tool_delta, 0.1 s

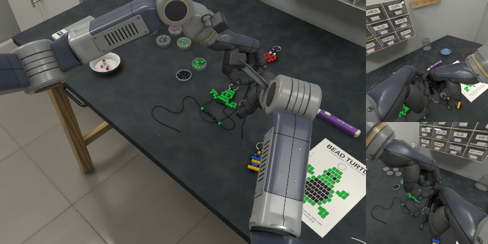R 110 592 569, -43 87 25, 51 0 86, 10, tips 18 28 107, 18 64 108, 6 44 68, -10 41 61, -21 41 55. L 118 553 590, 21 91 -36, -87 0 -49, 0, tips 17 -41 107, 21 -50 108, 6 -45 63, -10 -43 56, -22 -42 51. Camera 711, -3 75 66, 100 4 0

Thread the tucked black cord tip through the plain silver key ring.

R502496489500500500490t500502498i501495498m500500500r500500500l500500500 L503504508500500500501t501495498i500504498m500501501r500500500l500500500
